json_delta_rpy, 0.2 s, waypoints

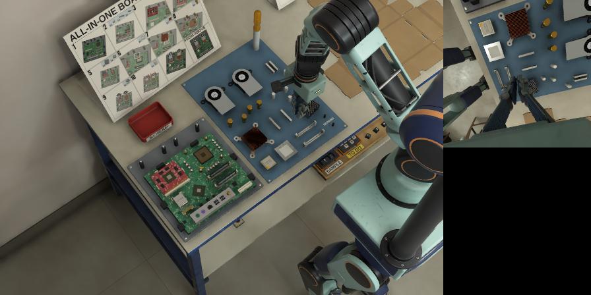R 392 -3 88, 0 0 -100, 100 0 0, 5. Base. Camera -184 678 1521, 38 -27 -88, -61 -80 -2

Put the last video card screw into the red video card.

{"arm": {"position": {"x": 15.2, "y": 50.8, "z": 0.0}, "rotation": {"roll": 0.3, "pitch": -0.1, "yaw": 0.1}, "grip": 0.00}, "base": {"forward": 0.1, "left": 0.0, "turn_left": 0.0}}
